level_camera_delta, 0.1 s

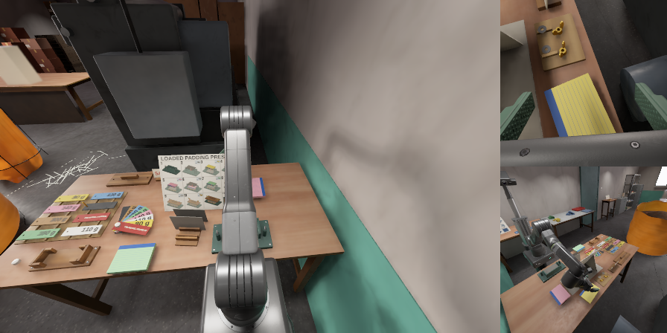R -159 570 855, -65 76 7, 14 3 99, 110. Base. Camera 763, 0 64 77, 100 0 0

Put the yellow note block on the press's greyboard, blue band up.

R499556488502479491500
